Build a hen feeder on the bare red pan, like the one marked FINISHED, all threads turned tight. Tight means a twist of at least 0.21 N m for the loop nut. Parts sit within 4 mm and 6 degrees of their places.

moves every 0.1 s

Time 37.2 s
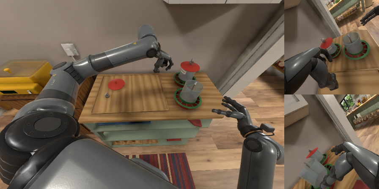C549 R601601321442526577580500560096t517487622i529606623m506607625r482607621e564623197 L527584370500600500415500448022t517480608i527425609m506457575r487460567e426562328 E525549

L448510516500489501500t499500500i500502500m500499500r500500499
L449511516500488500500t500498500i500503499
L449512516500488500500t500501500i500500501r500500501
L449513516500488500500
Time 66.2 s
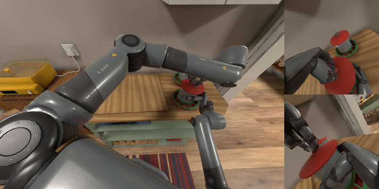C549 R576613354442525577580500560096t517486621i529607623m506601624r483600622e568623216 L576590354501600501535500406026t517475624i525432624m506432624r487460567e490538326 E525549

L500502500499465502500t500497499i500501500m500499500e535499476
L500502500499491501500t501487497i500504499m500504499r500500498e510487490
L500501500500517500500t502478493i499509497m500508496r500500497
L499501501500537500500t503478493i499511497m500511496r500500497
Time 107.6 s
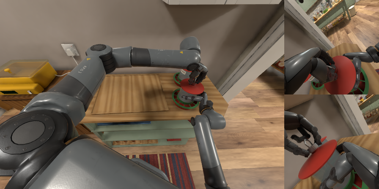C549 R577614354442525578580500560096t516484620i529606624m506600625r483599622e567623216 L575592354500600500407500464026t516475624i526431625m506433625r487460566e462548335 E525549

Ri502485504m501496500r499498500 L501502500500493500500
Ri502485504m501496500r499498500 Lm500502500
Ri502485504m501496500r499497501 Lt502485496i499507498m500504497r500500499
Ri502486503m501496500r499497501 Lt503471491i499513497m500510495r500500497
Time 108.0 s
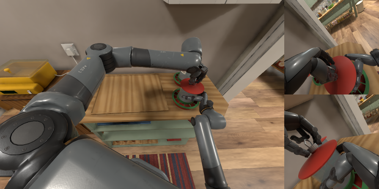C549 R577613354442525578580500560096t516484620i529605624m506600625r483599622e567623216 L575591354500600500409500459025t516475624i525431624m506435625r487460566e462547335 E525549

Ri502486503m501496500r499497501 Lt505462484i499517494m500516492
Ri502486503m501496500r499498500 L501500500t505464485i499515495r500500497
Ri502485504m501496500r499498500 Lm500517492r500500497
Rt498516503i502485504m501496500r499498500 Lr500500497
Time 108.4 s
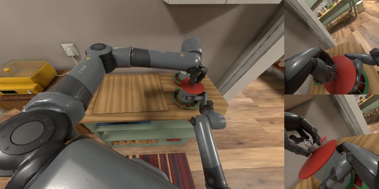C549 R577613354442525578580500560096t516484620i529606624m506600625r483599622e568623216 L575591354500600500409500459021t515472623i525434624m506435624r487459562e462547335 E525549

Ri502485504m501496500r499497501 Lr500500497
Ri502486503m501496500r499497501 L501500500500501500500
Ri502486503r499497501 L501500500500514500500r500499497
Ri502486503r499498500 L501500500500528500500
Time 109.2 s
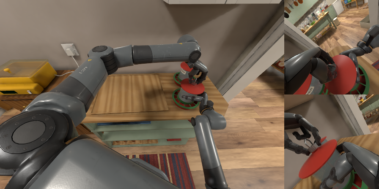C549 R577613353442525578580500560096t517486621i529606624m506601624r483600622e567623215 L575591355500600500400500501018t518470623i526431624m506438623r487458557e464549335 E525549

Ri502485504m501494501r499496501 L501500497t502469487i498520494m500513494r500499499
Rt497512502i502487504m501494501r499496501
Rt497509501i502489503m501495500r499497501 L501500497500502500500
Rt497508501i502488503r499498501 L501500497500506500500
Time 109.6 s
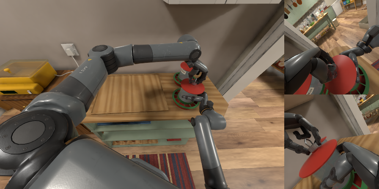C549 R577613353443525578580500559096t517486621i529608623m506602624r483601622e567623215 L575591355500600500400500502018t518470623i526431625m506438624r486457556e464549335 E525549

Rt498507501i502488504m501496501r499498500 L500500497500510500500
Rt498514503i502485504m501495501r499498500 L500500497500511500500
Rt498516503i502483504r499498500 L501500496500511500500
Rt498517503i502485503m501495500r499497501
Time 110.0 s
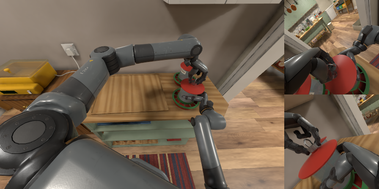C549 R577613353443525578581500559096t516485620i529603624m506601625r483600622e567624215 L575591355501600501401501515018t518470623i526431625m506439623r486457556e466550334 E525549

Ri502487503m501495500r499496501
Ri502488503r499496501 L500501497499502501500t500469487i498521493
Ri502488503r499497501
Ri502487503m501494501r499497501
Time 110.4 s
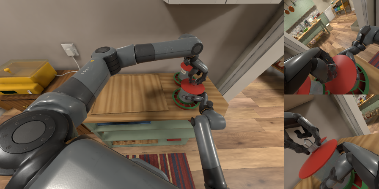C549 R577613353443525578581499559096t517486620i529603624m506601625r483600622e567624215 L575591355500600500402500517018t518470623i526431625m506439623r486457556e466550334 E525549

Ri502487503m501494501r499497501 L500501496500502500500
Ri502487503r499497500 L500501496500507500500
Ri502488503r499497500 L500501497500513500500
Ri502488503r499497500 L500501497499515500500
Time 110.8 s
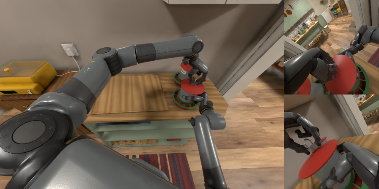C549 R577613353443525578581499559096t516485620i529602624m506601625r483600622e567624216 L575591354501600501403500523018t517470623i526431625m506439623r486457556e468551334 E525549

Ri502488503r499496501 L500501496499513501500
Ri502488503r499496501 L500501496500509501500
Ri502488503r499496501
Ri502488503r499497501 Lt500470487m500511495
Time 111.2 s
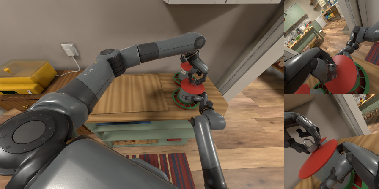C549 R576613353443525578581499559096t516485620i529603624m506601625r483600622e566624216 L575591354500600501407500536018t517470623i526431625m506439623r486457556e471551334 E525549

Ri502488503r499497501
Ri502488503r499497501 Lt499475491i499517495m500509496
Ri502488503r499497500 Lt500490497i500507498m500504498
Ri502488503r499497500 Lt501500500i500499500m500500499
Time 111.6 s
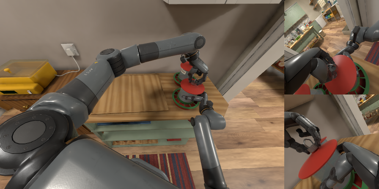C549 R576613353443525578581499559096t516485620i529603624m506601625r483600623e567624216 L575591354500600501407500536019t517470623i526431625m506439624r486457556e471551333 E525549

Ri502488503r499497500 Lt500501500i500499500m500499500
R500504501499500500500i502488503r499496501 Lt500501500i500498500m500499500
Ri503488503r499496501 Lt501501500i500498500m500499500
Ri503488503r499496501 L499501498t501504499i500495500m500495499r500501501
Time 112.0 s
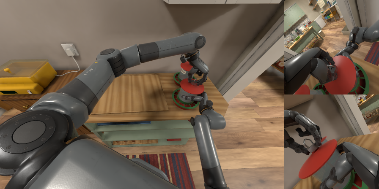C549 R576613354443526578581500559096t516485620i529603624m506601625r483600622e567624216 L575591354500600501407500537025t517474623i526428625m506435624r486457556e471551333 E525549

Ri503488503r499497501 Lt501510500i501491500m500488500r500501505
Ri503488503r499497501 Lt500510500i501494500m500487500r500503506
Ri503488503r499497501 Lt499506501i500499500m500492501r500502507
Ri503488503r499497500 Lt499501500i500502500m500499500r500501505
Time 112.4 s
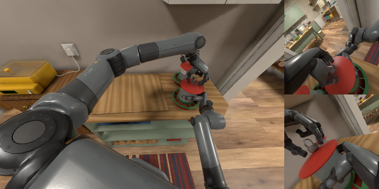C549 R576613354443526578581500559096t516485620i529603624m506601625r483600623e567624216 L575591353500600500407500538045t517484623i526421625m506422624r487460563e471551334 E525549

Ri503488503r499497500 Li500502500r500500504
Rt498513502i502491502m500496500r499498500 Lt500499500
Rt499505501i501496501m500498500r500499501
Rt500499500i500501500m500501500r500500501
R501502501t500498499i500501500r500501501 L500496500
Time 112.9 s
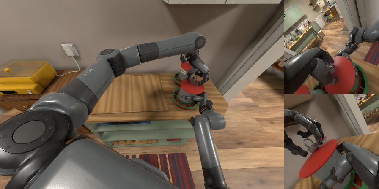C549 R576613354443526578580500559096t517485620i529605624m506602625r483601623e567624216 L575591354500600500407500538043t517483623i526423625m506423624r487460566e471551334 E525549

R501501501t500498499i500501500m500501500r500502500 L500488500
Rt499498498m500502500r500503499 L499479500e500486501
R499500500t500496498i500503498m500507499r499507497 L498472499e500482500
R499500500t500488495i501513492m500515494r499511494 L495467496e495481500
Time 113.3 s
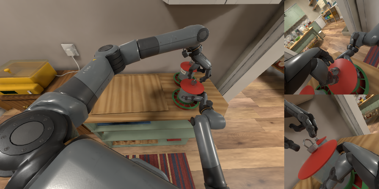C549 R576613354443526578581500559096t516480618i529607623m506605625r482605622e567624216 L575583353500600500407500538043t517483623i526423625m506423624r487460566e470547333 E525549

R500499499t500485491i502520485m500518490r498518489 L491467493
R504497495i502518485m500512492 L490470492
R509497488t500496495i501508492m500508493r499510493 L490476492
R516495479t501502499i500501499 L492483493
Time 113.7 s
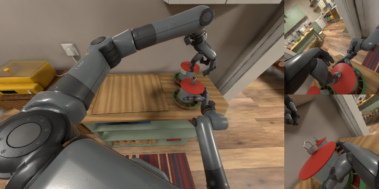C549 R578612351443526578581500559096t516466609i531626609m506622615r480622611e569623214 L571569350500600501407500537043t517483623i526423625m506423624r487460566e467541334 E525549

R521492472t501503501i500498502m500503498 L495489495
R524490467r500501499e527489467 L497495498
R525489466i500499501 L499499499
R523490469
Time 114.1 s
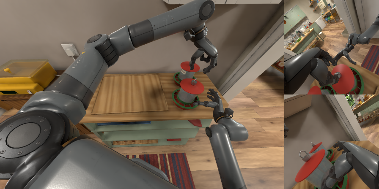C549 R588608338443526578581500559096t517469610i531624611m506625613r480625609e578619200 L569566349500600500407500537043t517483623i526423625m506423624r487460566e465540334 E525549

R520492474
R514495481
R509497487
R505499493
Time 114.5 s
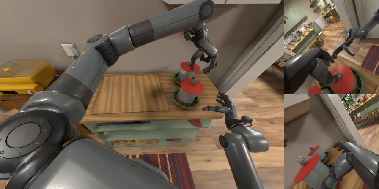C549 R594605329443526578580500559096t517469610i531624611m506625613r480625609e584615191 L569566349500600500407500538043t517483623i526423625m506423624r487460566e465540334 E525549

R502500498
hold
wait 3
L499500499
hold
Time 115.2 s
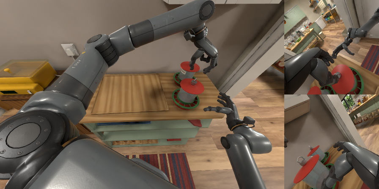C549 R595604329443526578580500559096t517469610i531624611m506625613r480625609e584614190 L569566349500600500407500538043t517483623i526423625m506423624r487460566e465540334 E525549

hold
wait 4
L500501499
hold
hold
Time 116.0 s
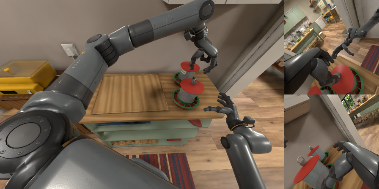C549 R595604329443526578580500559096t517469610i531624611m506625613r480625609e584614190 L569566349500600500407500538043t517483623i526423625m506423624r487460566e465540334 E525549

hold
hold
hold
hold
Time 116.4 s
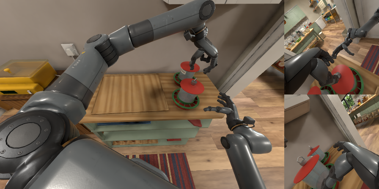C549 R595604329443526578580500559096t517469610i531624611m506625613r480625609e584614190 L569566349500600500407500538043t517483623i526423625m506423624r487460566e465540334 E525549

hold
hold
hold
hold
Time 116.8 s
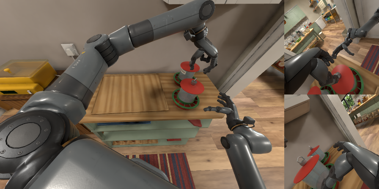C549 R595604329443526578580500559096t517469610i531624611m506625613r480625609e584614190 L569566349500600500407500538043t517483623i526423625m506423624r487460566e465540334 E525549

done
